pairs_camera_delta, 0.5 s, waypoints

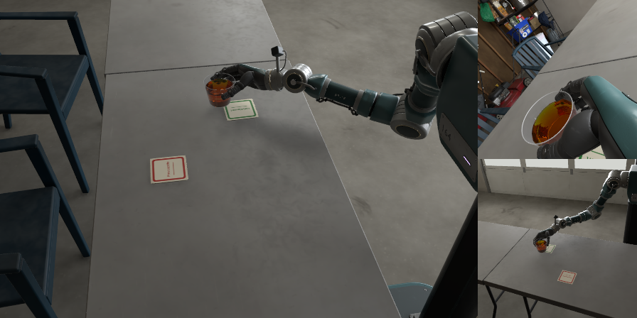R -51 -206 1403, -88 47 -2, -36 -64 68, 71, tips 15 4 126, 20 91 126, 4 89 125, -13 86 122, -28 87 109. Camera 871, 0 -74 -68

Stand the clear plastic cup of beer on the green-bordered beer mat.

position x=+58 y=+12 z=+2 rotation rx=+0.1 ry=+1.6 rz=+1.7 grip=-15 thumb thumb_x=+1 thumb_y=+16 thumb_z=+0 index index_x=+0 index_y=-11 index_z=+0 middle middle_x=+0 middle_y=-5 middle_z=-1 ring ring_x=+0 ring_y=-3 ring_z=+0 little little_x=+0 little_y=+1 little_z=+0
